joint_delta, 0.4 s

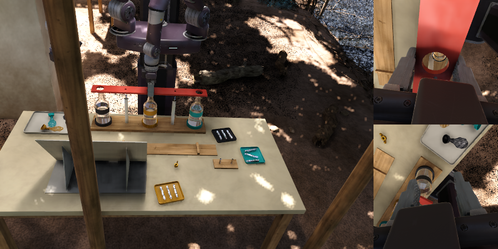R joints 43 13 44 91 1 32 -1, 324 -436 331, 0 1 -100, -69 -73 -1, 55. L joints -45 33 33 107 -2 7 -43, 284 -38 235, 1 0 -100, -100 -1 -1, 57. Torso joints 873. Base. Camera 1591 -37 1071, -77 12 -62, 8 99 10

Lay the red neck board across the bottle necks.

L493539516478509469497490 B500500500
